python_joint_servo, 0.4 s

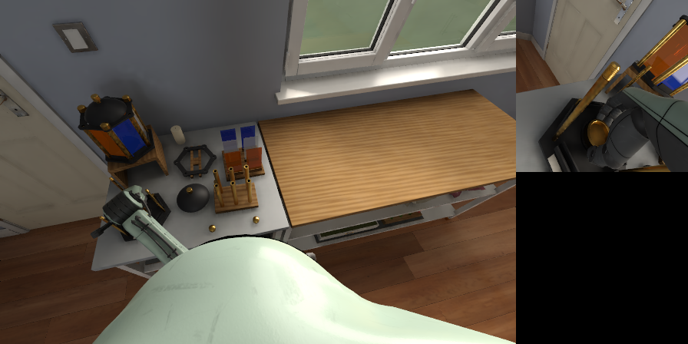R joints -43 11 109 -10 -84 14, 502 363 776, 1 0 -100, 90 44 1, 52, tips 20 19 149, 31 90 150, 8 90 149, -14 51 67. Torso joints 540. Base. Camera 101 -13 1509, 56 -10 -82, -18 -98 0
arm.servo_j([-0.742, 0.200, 1.905, -0.176, -1.473, 0.242])
arm.gripper.move(0.052)
arm.move_thumb(0.020, 0.019, 0.149)
arm.move_index(0.031, 0.090, 0.150)
arm.move_middle(0.008, 0.090, 0.149)
arm.move_ring(-0.014, 0.051, 0.067)
torso.move(0.540)
base.move(0.000, 0.000, 0.000)

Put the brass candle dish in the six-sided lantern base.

arm.servo_j([-0.741, 0.201, 1.903, -0.175, -1.474, 0.242])
arm.gripper.move(0.066)
arm.move_thumb(0.020, 0.010, 0.149)
arm.move_index(0.031, 0.098, 0.150)
arm.move_middle(0.008, 0.100, 0.150)
arm.move_ring(-0.014, 0.050, 0.071)
